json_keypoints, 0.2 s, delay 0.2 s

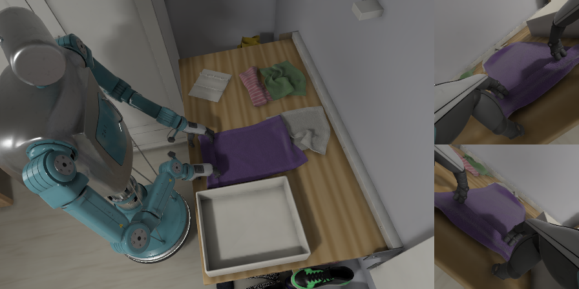R 410 -89 802, 6 13 -99, 100 0 6, 54, tips 15 13 124, 21 81 125, 4 82 125. L 415 82 802, 5 -12 -99, -100 0 -5, 72, tips 15 -4 125, 21 -90 126, 4 -90 125. Base. Camera 465 -670 1915, 1 55 -84, 98 -18 -11
{"right": {"points": [403.1, -104.4, 921.1, 373.3, -89.1, 800.1, 447.2, -89.4, 804.5], "thumb": [15.1, 12.6, 124.0], "index": [21.3, 81.4, 125.4], "middle": [4.0, 81.8, 125.1]}, "left": {"points": [408.6, 95.8, 921.2, 369.2, 81.6, 799.8, 460.7, 82.0, 804.6], "thumb": [15.1, -3.7, 124.6], "index": [21.3, -90.3, 125.7], "middle": [3.8, -90.2, 125.3]}, "base": [0.0, 0.0, 0.000]}

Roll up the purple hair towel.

{"right": {"points": [402.2, -105.5, 920.8, 373.4, -90.1, 799.7, 446.0, -90.4, 804.3], "thumb": [15.1, 13.6, 124.0], "index": [21.2, 81.2, 125.4], "middle": [4.0, 79.8, 125.1]}, "left": {"points": [404.7, 96.9, 921.1, 368.6, 81.9, 799.5, 455.6, 83.1, 804.8], "thumb": [15.1, -8.5, 124.6], "index": [21.3, -88.4, 125.7], "middle": [3.8, -88.2, 125.3]}, "base": [-0.1, 0.0, 0.000]}
